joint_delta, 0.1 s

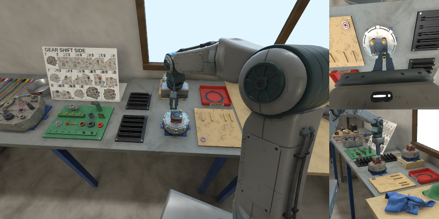R joints -19 24 24 96 -11 62 -152, 463 308 132, 1 0 -100, -32 95 0, 9. Torso joints 425. Base. Head 21 46. Camera -1 179 617, 65 24 -72, 35 -94 0

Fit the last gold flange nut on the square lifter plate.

R505503507502501495478491 B500500500 E499500
